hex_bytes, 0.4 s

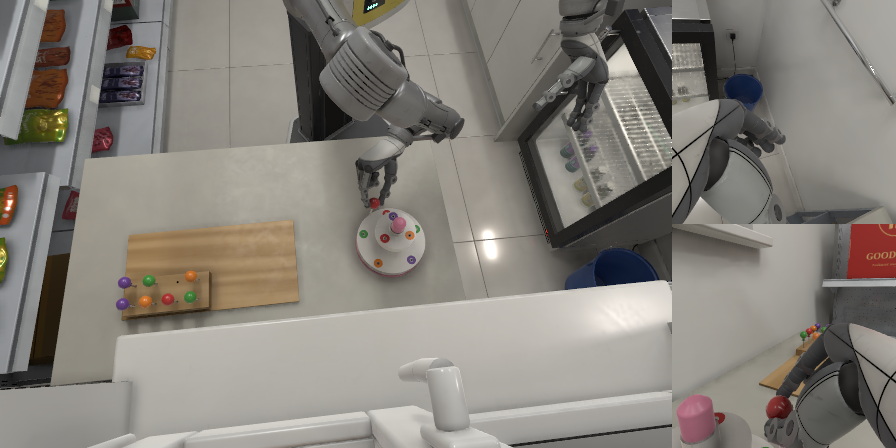R 109 805 368, -3 72 -69, -90 -32 -30, 10, tips 16 32 134, 17 69 135, 7 48 68, -12 47 60. L 465 610 470, -35 66 -67, -90 -44 4, 104, tips 9 10 133, 25 -112 135, 6 -113 135, -11 -113 131. Base. Camera 950, 2 93 36, 100 -2 0

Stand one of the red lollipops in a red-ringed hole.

7FB5757E679E7D585DFFF8008008008008008008008008008008008007FC7F97F5800800800000800800800800800800800800800800800800800800800
